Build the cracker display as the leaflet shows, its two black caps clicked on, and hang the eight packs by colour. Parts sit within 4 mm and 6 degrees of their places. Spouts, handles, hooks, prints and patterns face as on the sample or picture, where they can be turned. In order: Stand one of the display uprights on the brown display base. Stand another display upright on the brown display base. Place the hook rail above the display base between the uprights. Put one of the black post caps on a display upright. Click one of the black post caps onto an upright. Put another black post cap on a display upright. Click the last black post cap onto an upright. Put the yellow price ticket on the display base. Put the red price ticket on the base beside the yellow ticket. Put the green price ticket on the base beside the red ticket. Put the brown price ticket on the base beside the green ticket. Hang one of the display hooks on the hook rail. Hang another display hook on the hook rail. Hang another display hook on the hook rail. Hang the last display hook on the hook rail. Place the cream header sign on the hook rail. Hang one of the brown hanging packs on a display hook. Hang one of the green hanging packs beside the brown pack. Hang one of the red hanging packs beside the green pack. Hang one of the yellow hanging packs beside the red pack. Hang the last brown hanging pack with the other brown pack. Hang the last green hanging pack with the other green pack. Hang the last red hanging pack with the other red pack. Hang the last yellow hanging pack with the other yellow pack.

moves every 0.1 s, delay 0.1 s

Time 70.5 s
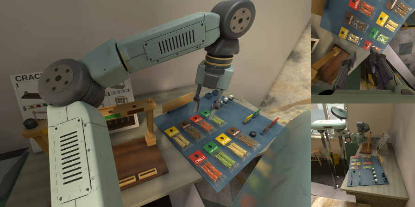C535 R542568337499600499587500450038e457535315 E460536

R552516514501505499500e546505516
R552517515501505499500e547508514
R552518515501504499500
R552519515501504499500
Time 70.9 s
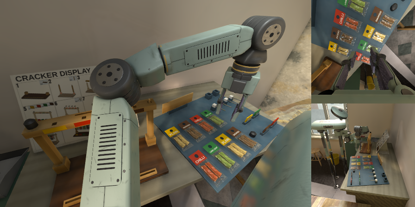C535 R562574342499600500584500445038e478538322 E460536

R552519515501505499500
R550520516501505499500
R551522517501505499500
R550522517501504499500
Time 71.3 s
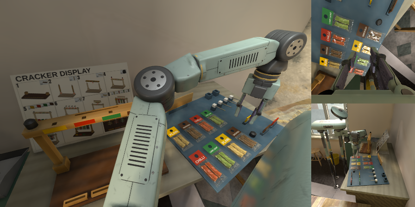C535 R587583348500600500579500439038e500543325 E460536

R549523516501504499500
R545527515501504500500
R537529513501504500500
R524531510
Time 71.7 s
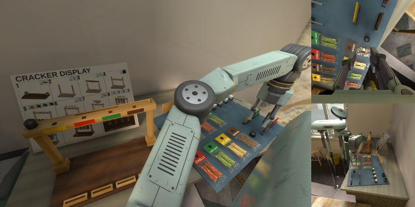C535 R607594354499600499575500434038e524551321 E460536

R512530507501501499500
R503524505
R501516502
R499509501
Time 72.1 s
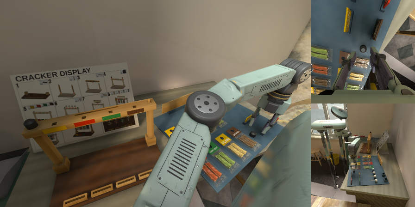C535 R612605356500600500574500433038e531558320 E460536

hold
hold
hold
hold
R501505500
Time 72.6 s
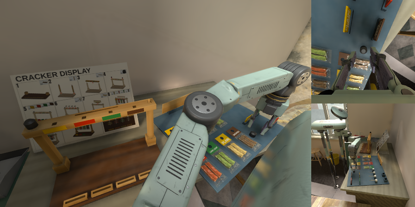C535 R612606356500600500574500433038e530559321 E460536

R501511500500501499500
R501519501
R500522501
R500518500
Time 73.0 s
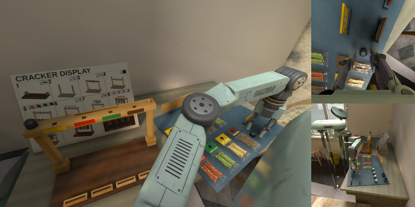C535 R613612356501600500574500432038e529560322 E460536

R500512500
R500506500
hold
hold
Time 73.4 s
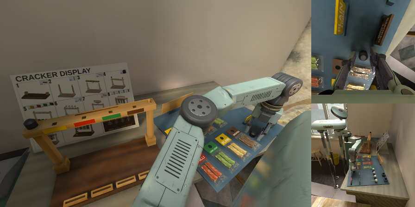C535 R613616356501600500574500432038e528563323 E460536

R500500500500500500474
hold
hold
hold
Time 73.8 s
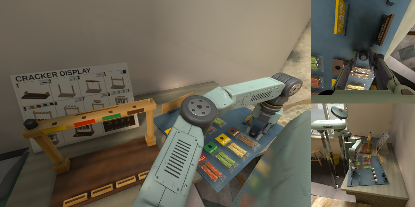C535 R613616356501600500574500432028e528563323 E460536

hold
hold
hold
hold
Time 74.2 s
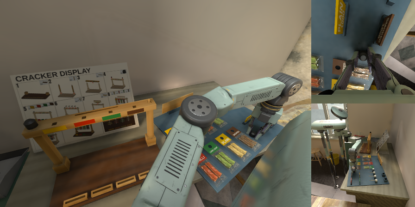C535 R613616356501600500574500432023e528563323 E460536

hold
hold
R500493500
R500484500
R499474499
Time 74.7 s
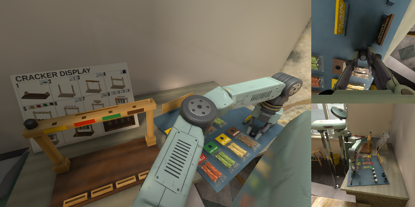C535 R613616356501600500574500433023e528563323 E460536

R497468499
R493466500
R488465499500501500500
R478464498
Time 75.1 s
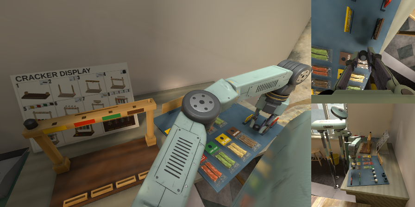C535 R611603356501600500574500432023e528557321 E460536

R469463497500502500500e469475504
R462464497500502500500
R457465496500502501500
R456467495499503501500
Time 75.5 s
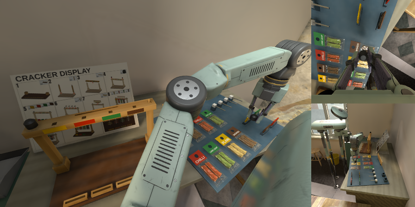C535 R599588355501600501572500431023e516547323 E460536

R456466495499503500500
R455467496500502500500
R454469496500502500500
R453470495501503499500
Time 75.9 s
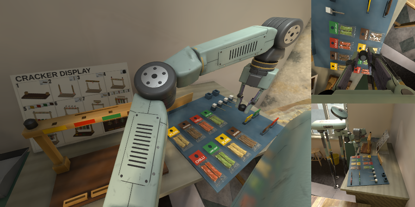C535 R581574353502600502570500428023e499539323 E460536

R452472495501503499500
R451473495502503498500
R451476496502503498500e456503496
R450478496502502497500e456509497
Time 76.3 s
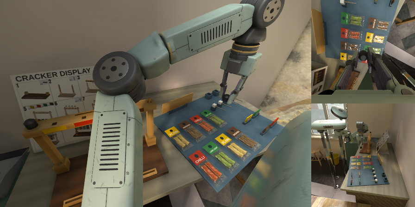C535 R561562351504600504566500425023e479533319 E460536

R449479496502502497500
R448479496503503496500
R448481495504503496500
R449482496504502496500e455502478
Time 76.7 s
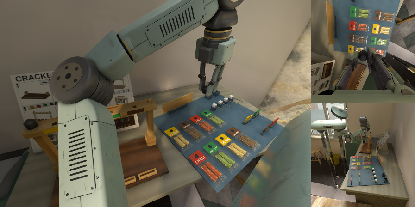C535 R539552349510599508564500423023e459535316 E460536

R449482496503502496500e459503477
R448482495503503496500
R450487495502503498500
R453497496498502503500
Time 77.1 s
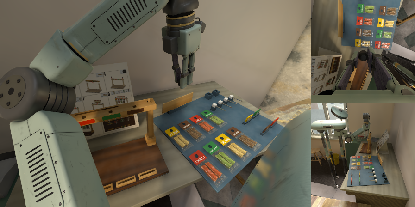C535 R518544347517598514561501421023e441537306 E460536

R457509496494502508500e483500485
R464517497491502511500e489489481
R471520497490502511500e494483479
R483516498493501508500e498489487
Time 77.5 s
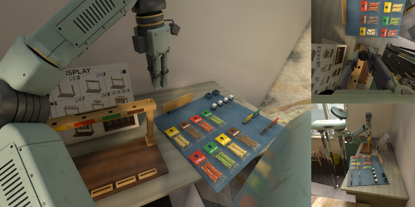C535 R500547345509599507558501418023e433537299 E460536

R492513499497501505500
R497507500
hold
hold
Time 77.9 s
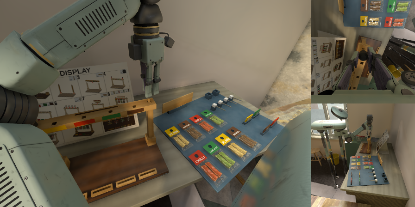C535 R495552345500600500557500418023e432534296 E460536

hold
hold
R501504500500499500500
R502507500
R501509500
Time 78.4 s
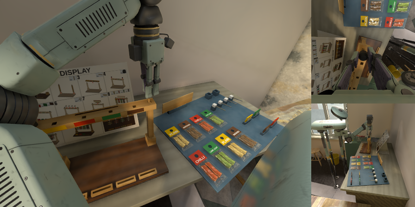C535 R495553345500600501557500418023e432534296 E460536

R500510500
R500511500
R500510500
R500508500
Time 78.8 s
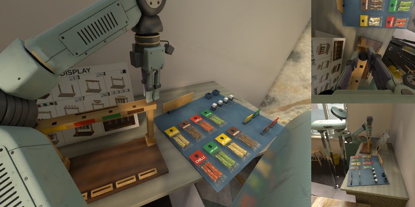C535 R495557345501600500557500418023e430536296 E460536

R500506500
hold
R500501500
hold
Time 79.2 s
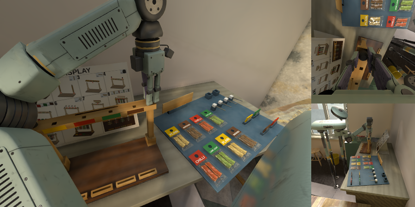C535 R495559345500600501557500418023e429537296 E460536

hold
R500500500500500500510
hold
hold
hold
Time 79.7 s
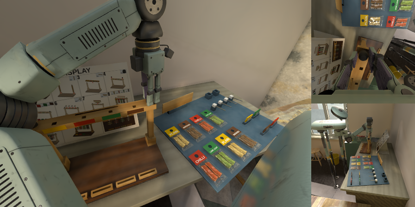C535 R495559345500600501557500418033e429537296 E460536

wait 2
R500496500
R500492500
R501489499
R501489498
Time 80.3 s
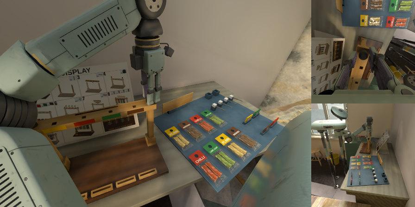C535 R495558345501600501557500418033e430537296 E460536

R502491497
R502495496
hold
hold
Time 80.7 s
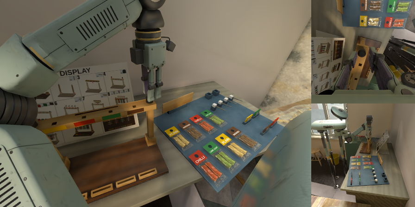C535 R496554343500600501557500418033e431535295 E460536

R500500500
R500500500500500500467
hold
hold
hold
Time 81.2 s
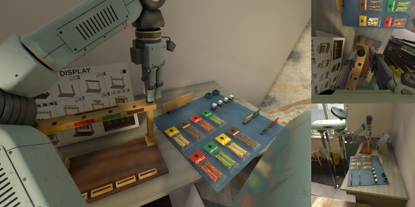C535 R496554343500600501557500418030e431535295 E460536

hold
hold
hold
hold
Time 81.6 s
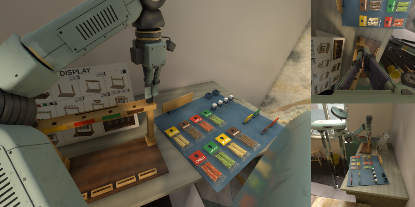C535 R496554343500600501557500418000e431535295 E460536

R500501500
R501504500
R500507500
R500507501
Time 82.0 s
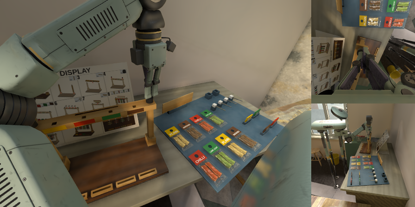C535 R496555343500600501557500418000e431535295 E460536

R500507501
R500510501
R499511501
hold
